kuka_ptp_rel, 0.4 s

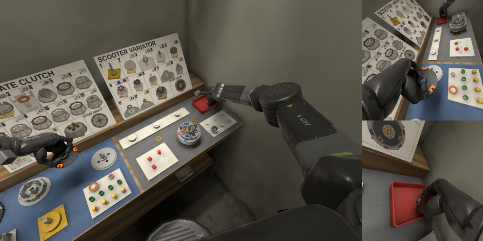R joints 73 28 -116 40 55 -23 67, 681 -351 25, 14 -4 -99, 96 -25 14, 9, tips 15 30 125, 15 64 126, 6 45 64, -10 43 56, -22 41 51. L joints 56 75 -70 104 98 -44 -11, 423 300 157, -13 -18 -97, -82 57 0, 11, tips 17 -28 107, 18 -64 108, 6 -46 62, -10 -43 56, -22 -42 51. Torso joints 378. Base. Head -15 50. Camera 68 -19 666, 62 -17 -77, -26 -97 0

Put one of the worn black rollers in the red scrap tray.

R: PTP_REL {A1 0.37, A2 0.27, A3 0.05, A4 0.72, A5 -0.32, A6 -0.42, A7 0.28}
R: GRIP(11.5)
R: SET_index({index_x -0.1, index_y -1.0, index_z 0.8})
R: SET_middle({middle_x 0.1, middle_y -1.3, middle_z 8.0})
R: SET_ring({ring_x 0.1, ring_y -2.7, ring_z 6.5})
R: SET_little({little_x 0.4, little_y -1.9, little_z 7.4})
L: GRIP(0.0)
